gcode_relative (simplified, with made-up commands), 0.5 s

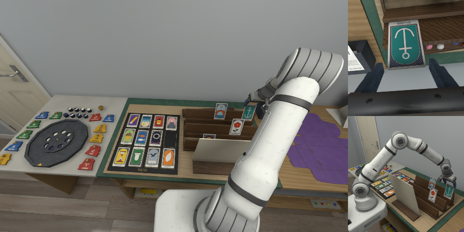R 641 -332 198, 37 -2 -93, 7 100 1, 79. Base. Head 0 48. Camera 3 150 803, 67 0 -74, 0 -100 0

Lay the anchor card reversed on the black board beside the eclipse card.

G91 G1 X3.0 Y-0.2 Z-6.7 A0.0 B0.0 C0.0 S68.4
